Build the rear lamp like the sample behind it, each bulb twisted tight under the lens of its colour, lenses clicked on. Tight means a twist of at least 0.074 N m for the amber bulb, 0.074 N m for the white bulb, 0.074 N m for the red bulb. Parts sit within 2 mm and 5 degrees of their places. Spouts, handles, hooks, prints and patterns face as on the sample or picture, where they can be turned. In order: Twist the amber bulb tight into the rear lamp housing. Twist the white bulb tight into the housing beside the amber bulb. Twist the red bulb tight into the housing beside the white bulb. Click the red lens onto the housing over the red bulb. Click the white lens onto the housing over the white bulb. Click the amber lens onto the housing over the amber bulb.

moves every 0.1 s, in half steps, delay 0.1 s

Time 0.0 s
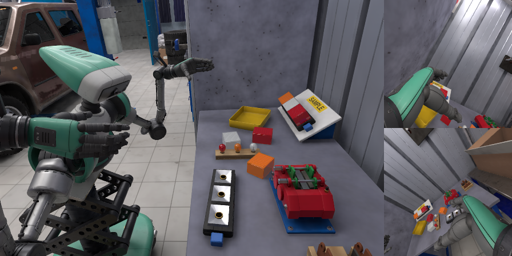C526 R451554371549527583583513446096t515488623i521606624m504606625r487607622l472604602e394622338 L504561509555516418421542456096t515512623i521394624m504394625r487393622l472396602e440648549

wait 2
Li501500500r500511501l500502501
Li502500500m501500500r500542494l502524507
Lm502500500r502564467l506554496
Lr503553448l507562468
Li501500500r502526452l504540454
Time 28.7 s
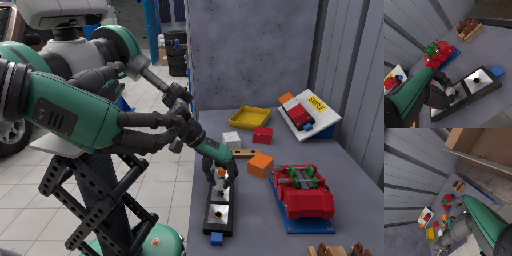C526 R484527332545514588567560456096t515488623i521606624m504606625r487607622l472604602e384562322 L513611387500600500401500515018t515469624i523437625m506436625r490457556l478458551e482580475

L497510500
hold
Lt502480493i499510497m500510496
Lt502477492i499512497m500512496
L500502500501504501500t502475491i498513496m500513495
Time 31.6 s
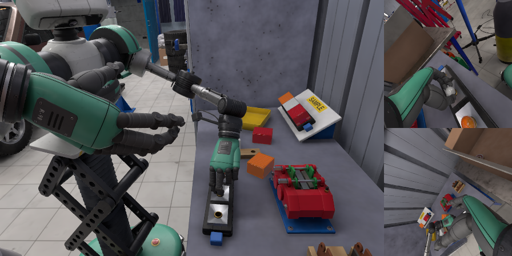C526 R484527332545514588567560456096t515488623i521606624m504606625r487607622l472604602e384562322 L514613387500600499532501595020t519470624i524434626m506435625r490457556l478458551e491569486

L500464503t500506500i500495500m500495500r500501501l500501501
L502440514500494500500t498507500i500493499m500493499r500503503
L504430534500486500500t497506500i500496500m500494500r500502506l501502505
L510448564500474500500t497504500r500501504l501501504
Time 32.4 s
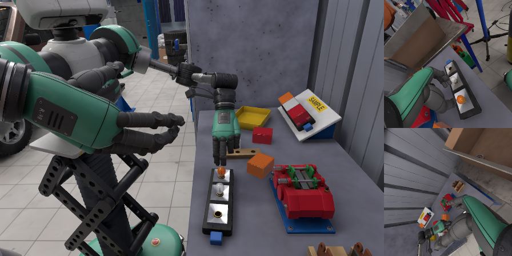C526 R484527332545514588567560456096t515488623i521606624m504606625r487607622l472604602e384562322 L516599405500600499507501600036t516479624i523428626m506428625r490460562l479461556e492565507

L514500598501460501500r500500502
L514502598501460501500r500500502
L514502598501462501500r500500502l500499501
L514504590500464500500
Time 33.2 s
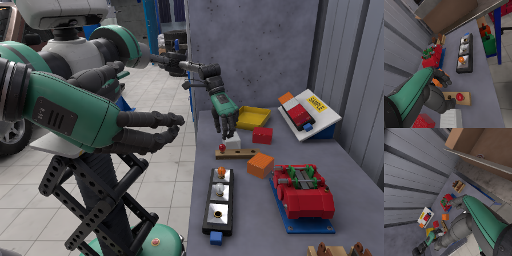C526 R484527332545514588567560456096t515488623i521606624m504606625r487607622l472604602e384562322 L521602443500600499457501590036t515479624i523428626m506428625r490460566l478461559e477559541

hold
hold
hold
L499510499
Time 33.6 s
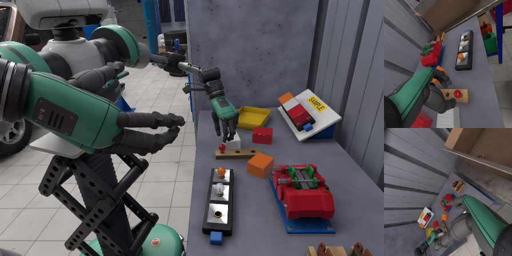C526 R484527332545514588567560456096t515488623i521606624m504606625r487607622l472604602e384562322 L521605444500600499456501590036t515479624i523428626m506428625r490460566l478461559e476559542

L499524499501500501500
L499536499
L499538499t500498500i500503500m500502500e500506497
L499534499501500499500t500495500i500505500m500504500
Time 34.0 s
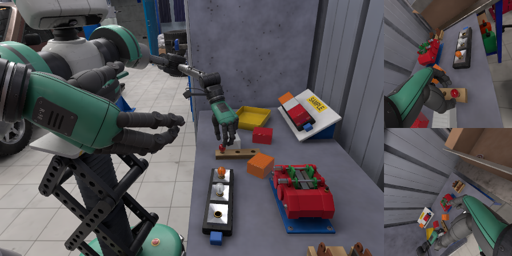C526 R484527332545514588567560456096t515488623i521606624m504606625r487607622l472604602e384562322 L521610443499600500456500590036t515479624i523428626m506428625r490460566l478461559e476561542

L500526500i500506500m500504500
L497516500t500496500i500506500m500504500
Lt500496500i500506500m500504500
Li500506500m500504500
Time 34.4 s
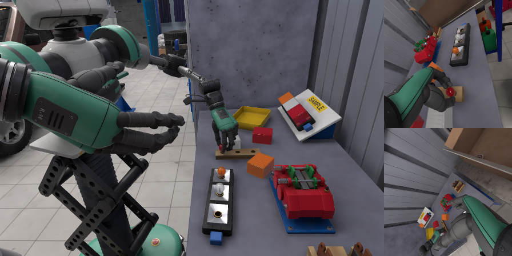C526 R484527332545514588567560456096t515488623i521606624m504606625r487607622l472604602e384562322 L521615443500600501456499590025t515474624i523435626m506432625r490460566l478461559e476562541

Lt500496500i500506500m500504500
Lt500501500i500501499m500504500
Li500500499m500504500
Lm500505500
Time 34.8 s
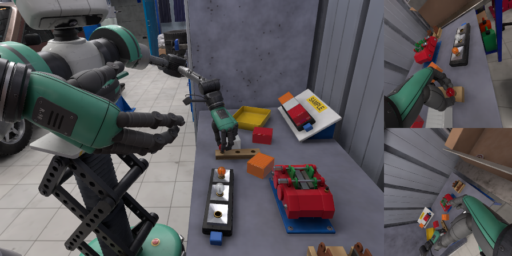C526 R484527332545514588567560456096t515488623i521606624m504606625r487607622l472604602e384562322 L521615443500600501456499590021t515474625i524438626m506437625r490460566l478461559e476562541

Lt501492498i500504499m500501499
L500496500t501482496i499509498m500504498r500499498l501499498
L500482500t502475493i498512497m500507496r500500497
L501462501t502481495i498510497l501499497
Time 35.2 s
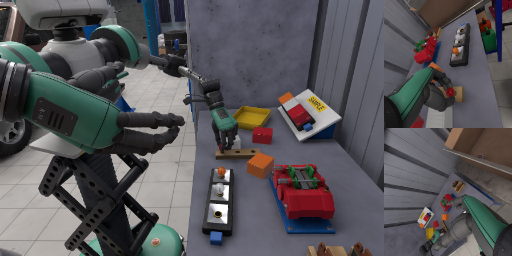C526 R484527332545514588567560456096t515488623i521606624m504606625r487607622l472604602e384562322 L521615443500600501456499590018t515471624i524439625m506437625r490459565l479461558e476562541

L503436500i498511497m500509496r500500497
L499416493500498500500r500500497l500500498
L496420466500486500500l500500498
L490440433500476500500r500500497l500500498
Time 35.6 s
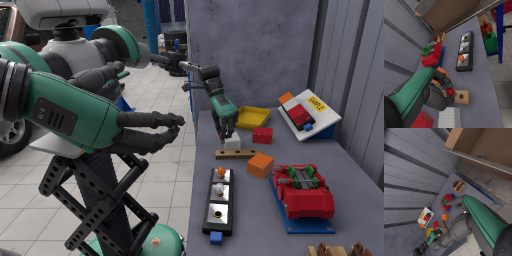C526 R484527332545514588567560456096t515488623i521606624m504606625r487607622l472604602e384562322 L521600442500600501454500589017t514471624i524439626m506437625r490460561l479460556e477559541

L487468406500468500500
L484488393500462500500t503481494i498511496r500499497l500499498
L484496387500458500500l500499498e544530385
L484498387499458499500t503479493i497513495m499510496r500499498l500499498
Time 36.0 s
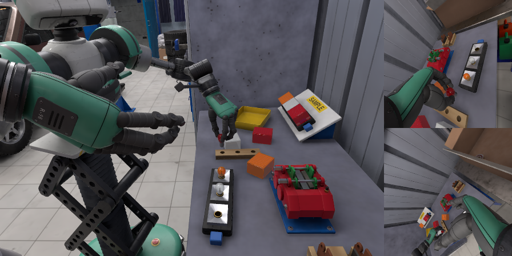C526 R484527332545514588567560456096t515488623i521606624m504606625r487607622l472604602e384562322 L518594422499600500433499575017t514471624i524439626m506437625r490459559l479460553e486564525

L483498389499460499500t504477492i497514495m499511495r500499498l500499498
L481500390499460499500t504475491m499512495
L483498389500460497500r499499499
L484498390500460497500r499499499e494492362
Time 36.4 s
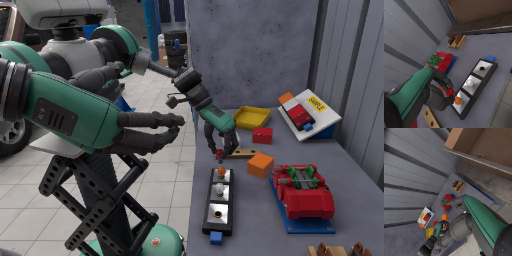C526 R484527332545514588567560456096t515488623i521606624m504606625r487607622l472604602e384562322 L515594398499600500414499551017t514470624i524439626m505438625r490458556l478458551e492569497

L484500390499460499500e482482365
L484504393499460499500e469480368
L485524409499466499500e467476389
L489548429499474499500e474470421
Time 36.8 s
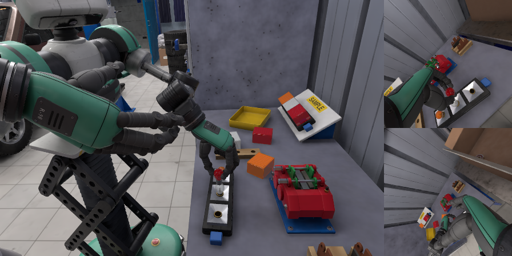C526 R484527332545514588567560456096t515488623i521606624m504606625r487607622l472604602e384562322 L511595375499600500403499524017t514470624i524439626m505438625r490458556l478458551e488566468

L496556460499486499500e488476460
L501550489e501490489
L503532503e506498503
Lt504479493i497513495m500510496r500499500
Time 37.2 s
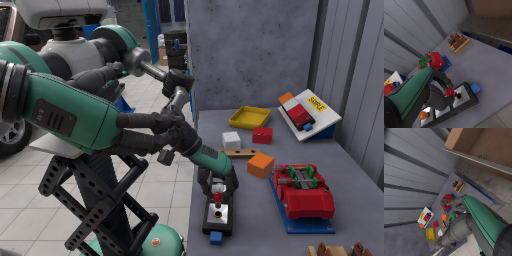C526 R484527332545514588567560456096t515488623i521606624m504606625r487607622l472604602e384562322 L510606368500600500401500515017t514470624i524439626m505438625r490458556l478458551e485561457

Lt504484495i498511496m501508497
hold
Lt503483495
Lm500507497
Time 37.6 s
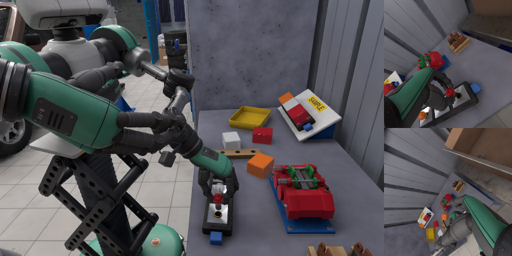C526 R484527332545514588567560456096t515488623i521606624m504606625r487607622l472604602e384562322 L510606368500600500401500515017t515471624i524439626m506438625r490457556l478458551e485561458

hold
L501502501
hold
L499500501
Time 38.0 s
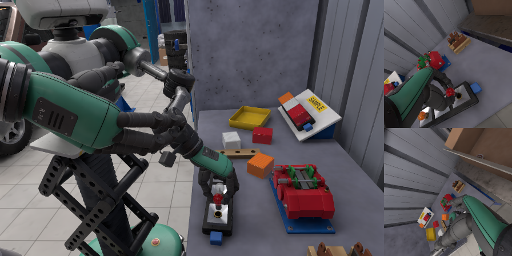C526 R484527332545514588567560456096t515488623i521606624m504606625r487607622l472604602e384562322 L511606368500600500401500515017t515471624i524440626m507438625r490457556l478458551e485561458

hold
hold
L499508499500498500500
L497518497e497496494
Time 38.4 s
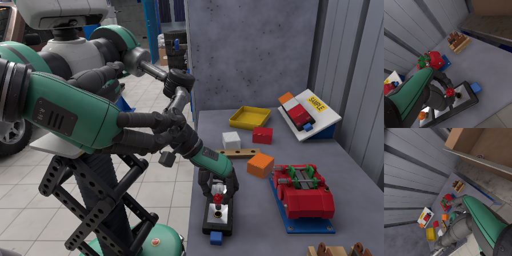C526 R484527332545514588567560456096t515488623i521606624m504606625r487607622l472604602e384562322 L510607368500600500401500515017t515471624i524440626m507438625r490457556l478458551e485561458

L496520498e500492494
L497518500e503492497
L500518500e503494497
L501516501e503494497
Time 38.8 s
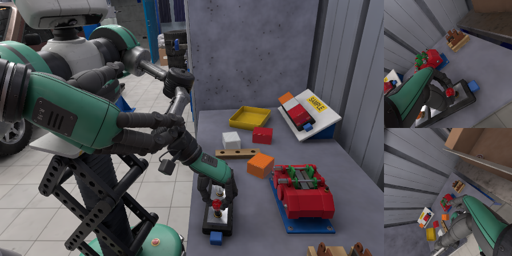C526 R484527332545514588567560456096t515488623i521606624m504606625r487607622l472604602e384562322 L510610368500600500401500514017t515471624i524440626m507438625r490457556l478458551e485560457

L501514501e501494499
L500514503e503496500
hold
L499506501t504480494i497512496m499508497
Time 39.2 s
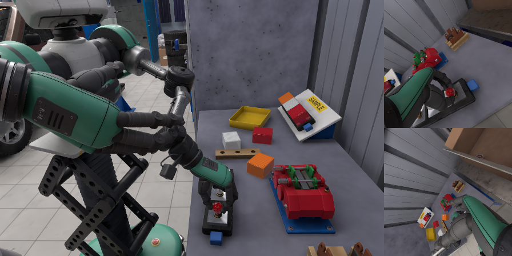C526 R484527332545514588567560456096t515488623i521606624m504606625r487607622l472604602e384562322 L510613368500600500401500514017t515471624i524440625m507438625r490457556l478458551e486559457

Lt504478493i497514495m499510496
Lt505475491i497515494m499511495
L499506501501504501500
L499506501503524500500
L499508501503548500500
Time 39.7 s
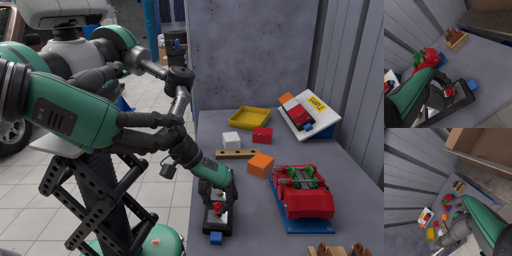C526 R484527332545514588567560456096t515488623i521606624m504606625r487607622l472604602e384562322 L510613368500600500402500517016t515471624i524440625m506438625r490457556l478458551e486559457

L499508501501574501500
L497510503501594501500e534492567
L497512503501604501500e530488562
L497514503501604501500
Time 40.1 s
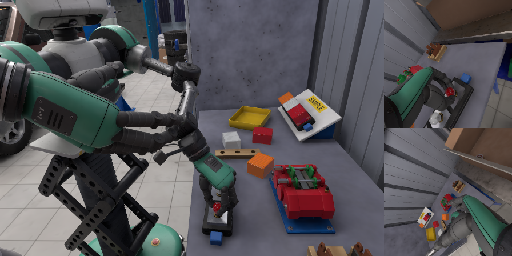C526 R484527332545514588567560456096t515488623i521606624m504606625r487607622l472604602e384562322 L510613368500600500427500568016t515470624i525440625m506438625r490457556l478458551e492558468

L497514503501596501500e511488527
L498514504501586501500e505492509
L498516504501578501500
L498518504501572501500
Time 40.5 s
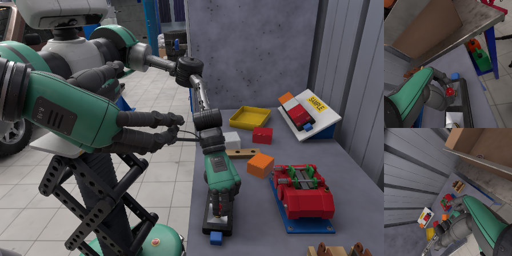C526 R484527332546514588567560456096t515488623i521606624m504606625r487607622l472604602e384562322 L510614367500600500485500599016t516470624i525440625m505438625r490457556l478458551e495554474

L498518504501566501500t503476492m500510496
L498518504501556501500
L498518504503544500500
L498516504503532500500
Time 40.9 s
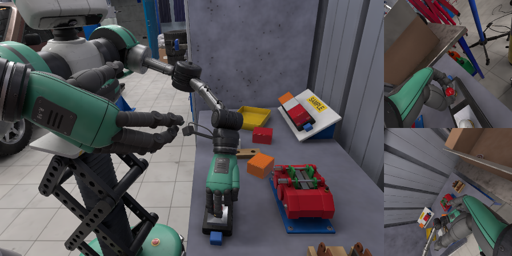C526 R484527332545514588567560456096t515488623i521606624m504606625r487607622l472604602e384562322 L510614367500600499529501596016t517470624i524440625m505439624r490457556l478458551e492557469

L498516504503522500500
L497516506501512501500t499476492i497516494
L497516506
hold
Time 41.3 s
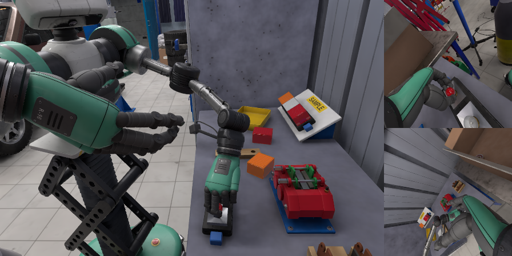C526 R484527332545514588567560456096t515488623i521606624m504606625r487607622l472604602e384562322 L510614367500600499540501592016t519471624i524440625m505440624r490457556l478458551e491557465

L497516506503502500500t497476492m501508497
hold
L497514506503496500500t498487496i498509497m500505498
L497506506501486501500t500499500i500501500m499501500
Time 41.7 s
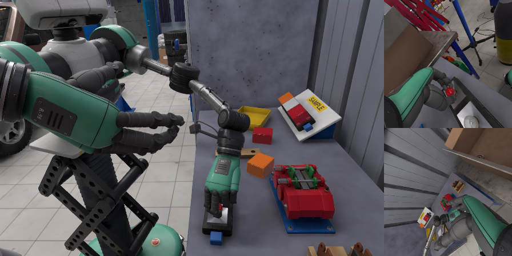C526 R484527332545514588567560456096t515488623i521606624m504606625r487607622l472604602e384562322 L510614367500600500540500592016t518471624i524440625m506439624r490457556l478458551e491557465

L497502506500482500500t500501500i500499500m499499500
L498500504t501501500i500499500m500499500
L500490503t501501500i500498500m500498500
L499470501t501502500i500498500m500498500
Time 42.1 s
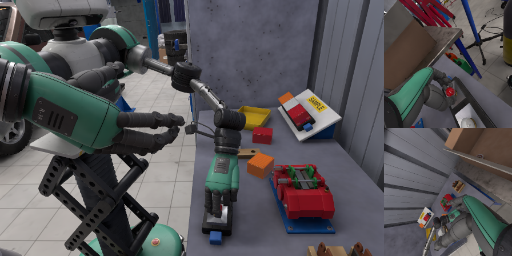C526 R484527332545514588567560456096t515488623i521606624m504606625r487607622l472604602e384562322 L509613368500600500531500595021t518473624i524437626m505437625r490457556l478458551e492557468

L504448507500494500500t499507500i500490500m500492500r500501502l500501501e515472516
L509432522498482504500t498512500i499485500m501486500r500500504l501502505e524464541
L518438540497466506500t497516500i499482500m501482500r500502504l500501504
L526466558495452510500t497518500i499482500m501481500r500502506l500501503
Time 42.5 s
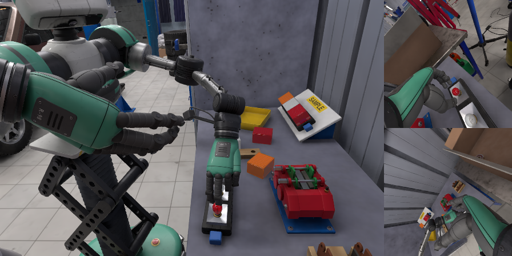C526 R484527332545514588567560456096t515488623i521606624m504606625r487607622l472604602e384562322 L511602371498600499523501597040t518481624i524425626m506427625r490458559l478460554e495552472

L531492569494444511500t498514500i500486500m500485500r500502505l500500502
L530500575494440511500r500501505
L529500574494440511500r500500502l501500502
L531500572495440513500r500500502
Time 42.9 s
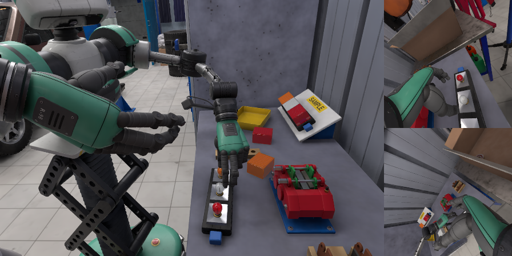C526 R484527332545514588567560456096t515488623i521606624m504606625r487607622l472604602e384562322 L517599386493600493481505598072t515497625i524409626m506409625r490460565l478460556e499550492

L531500572495438513500l500500502e494492576
L531500572497438511500l500500502e490492572
L531500572497440511500e486498564
L531500572494440511500e483502559
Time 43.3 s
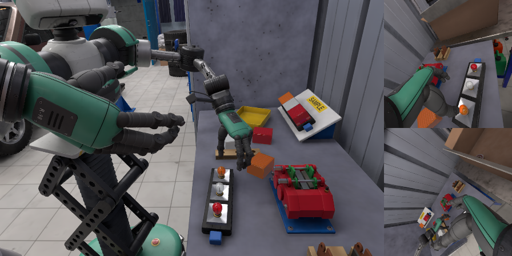C526 R484527332545514588567560456096t515488623i521606624m504606625r487607622l472604602e384562322 L524599401490598486440505580074t515497624i524409626m506409625r490460566l478460559e497549509

L529500574494440511500e482502554
L528500572495440510500l501501501e482502549
L528500572494438508500e482502543
L529500571493438507500
